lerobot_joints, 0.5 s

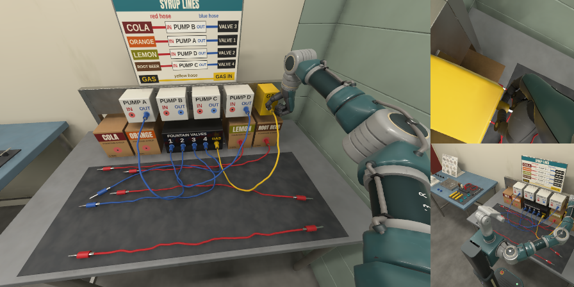R joints 96 39 -80 48 82 -93 110, 708 -305 223, 26 59 -77, -4 -79 -61, 3, tips 16 34 105, 18 59 108, 6 45 63, -10 43 56, -22 42 51. Torso joints 597. Base. Head -6 41. Camera 135 -12 566, 75 -8 -66, -10 -99 0
{"j1.pos": 95.6, "j2.pos": 38.8, "j3.pos": -80.3, "j4.pos": 48.5, "j5.pos": 82.2, "j6.pos": -92.5, "j7.pos": 109.9, "grip.pos": 3, "thumb_x.pos": 16.4, "thumb_y.pos": 34.0, "thumb_z.pos": 105.5, "index_x.pos": 18.1, "index_y.pos": 59.5, "index_z.pos": 108.0, "middle_x.pos": 6.4, "middle_y.pos": 44.8, "middle_z.pos": 62.8, "ring_x.pos": -10.1, "ring_y.pos": 43.0, "ring_z.pos": 55.8, "little_x.pos": -22.0, "little_y.pos": 42.0, "little_z.pos": 50.8, "t1.pos": 597.1, "forward.pos": 0.0, "left.pos": 0.0, "turn_left.pos": 0.0, "pan.pos": -5.9, "tilt.pos": 41.0}

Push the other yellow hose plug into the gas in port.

{"j1.pos": 95.5, "j2.pos": 40.0, "j3.pos": -80.0, "j4.pos": 50.6, "j5.pos": 82.3, "j6.pos": -92.9, "j7.pos": 110.4, "grip.pos": 0, "thumb_x.pos": 19.8, "thumb_y.pos": 56.9, "thumb_z.pos": 91.6, "index_x.pos": 23.4, "index_y.pos": 36.1, "index_z.pos": 91.7, "middle_x.pos": 6.4, "middle_y.pos": 44.3, "middle_z.pos": 63.4, "ring_x.pos": -10.2, "ring_y.pos": 43.2, "ring_z.pos": 55.7, "little_x.pos": -21.7, "little_y.pos": 42.0, "little_z.pos": 50.7, "t1.pos": 597.1, "forward.pos": 0.6, "left.pos": 0.0, "turn_left.pos": 0.1, "pan.pos": -5.9, "tilt.pos": 41.1}
